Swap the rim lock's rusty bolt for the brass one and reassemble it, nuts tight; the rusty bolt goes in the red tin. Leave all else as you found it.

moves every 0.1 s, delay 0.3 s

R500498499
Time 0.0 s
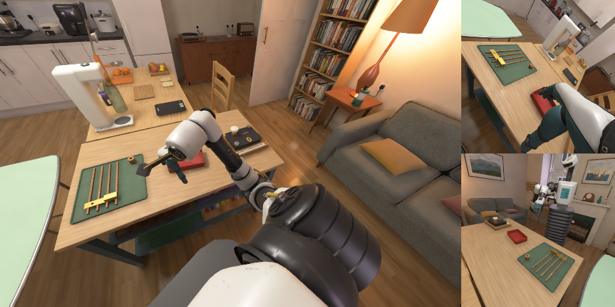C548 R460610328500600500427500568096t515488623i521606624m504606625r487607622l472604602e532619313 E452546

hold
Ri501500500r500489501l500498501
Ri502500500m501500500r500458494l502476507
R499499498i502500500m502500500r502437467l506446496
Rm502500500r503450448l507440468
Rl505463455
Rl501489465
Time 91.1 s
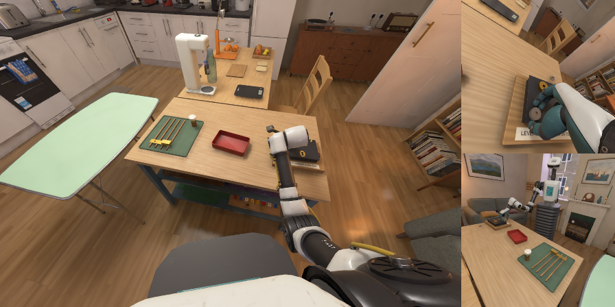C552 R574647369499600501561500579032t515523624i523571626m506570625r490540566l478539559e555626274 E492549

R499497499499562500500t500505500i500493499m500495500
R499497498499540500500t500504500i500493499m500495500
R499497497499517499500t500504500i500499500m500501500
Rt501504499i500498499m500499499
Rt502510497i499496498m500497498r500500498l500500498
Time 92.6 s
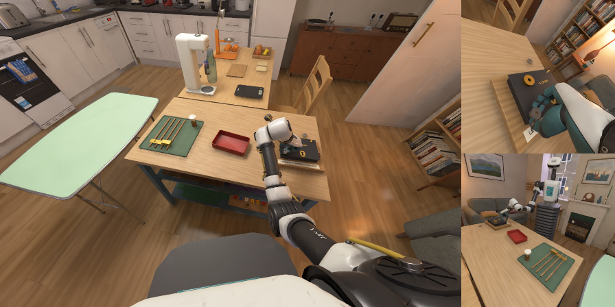C552 R574647369500600500591500540019t515529624i524564625m506563624r490540560l479540555e548623280 E492549

R498498500500437500500t501514496i499492498m500496498l500501499
R498498499500440500500r500501499
R499498499500441501500t501512497i499493498m500497499r499501499
R499498499500441501500t502513496m500496499
R498498499500442501500t502514496
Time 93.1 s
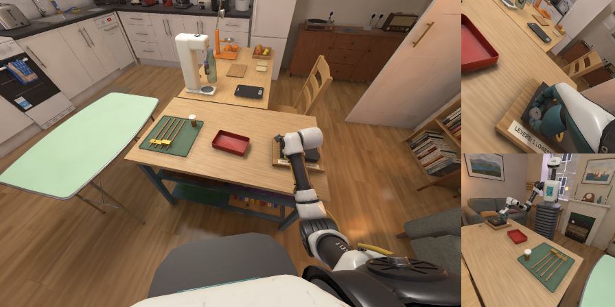C552 R574647369501600500498500600019t515529624i524563625m506563624r490542556l478541551e571624270 E492549

R498498499500442500500i498492498
R498498499500444500500t501514496
R498498499500446500500
R499498498500452500500t500510497i499494498m500497499
R498498498500469500500t500503500i500498500m500499500
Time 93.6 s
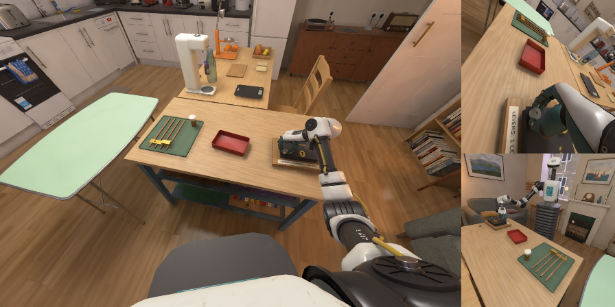C552 R573647369501600500417500556019t516529624i524564625m507563624r489543556l478542551e584612281 E492549

R498498498500486500500t500499500i500501500m500501500
R499498498t500497500i500504500m500504500
R500498498500504500500t500496500i500507500m500506500r500500501
R500498499500521500500t500495500m500507501r501498503l500500503
R500498499500538499500t499497500m500504501r500498506l500499504
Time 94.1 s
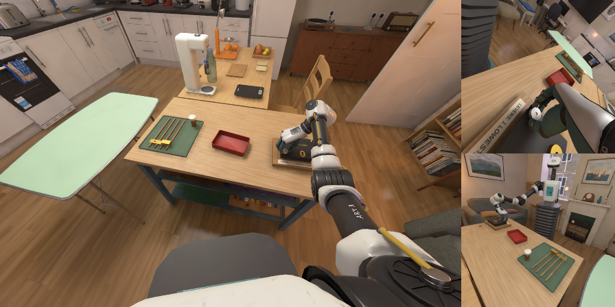C552 R573647369500600500400500495021t516527625i524564626m506563624r489543556l478542551e576600297 E492549

R500498498500550500500t499499500r500499504l501497504
R499498498500555500500l501498504
R498498498500557501500r500500502l500500503
R498498499501558500500l500500503
R498498500501558500500r500500502
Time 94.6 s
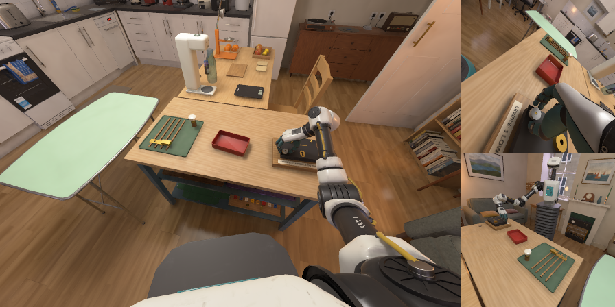C552 R574647369501600500404501527033t515523624i524571626m507570625r490541560l478541554e582608286 E492549

R498499500501559500500r500500502
R499499500500559500500r500500502l501500501
R499499499500561500500r500500502
R499498499500562500500
R499499499499565500500
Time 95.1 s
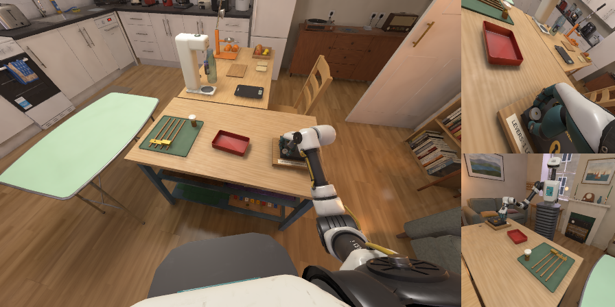C552 R573647369500600500465500594033t515523624i524571626m507570625r490541563l478539559e578621270 E492549

R499499499499566500500
R498499500499567499500
R498499499499566499500t500502500i500498500m500499500
R498498499498566500500t500506500i500494500m500495500
R499498499498567500500i500494500m500495500
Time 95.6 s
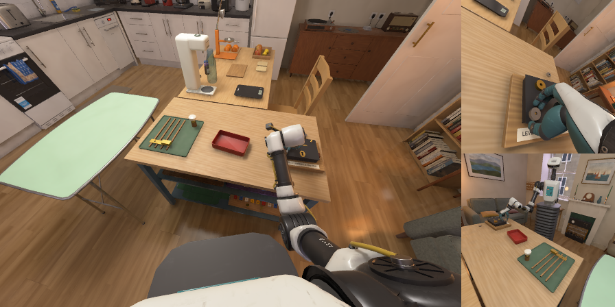C552 R574647369499600501570500571033t515523624i524571626m507570625r490541566l479539560e553625275 E492549

R499497499499553499500t500505500i500494500m500495500
R499497498499528499500t501500500i500494500m500495500
Rt500499500i500494500m500499500
Rt500504499i500498499m500498499
R498498499500486500500t501512497i499497498m500496498r500500498l500500498
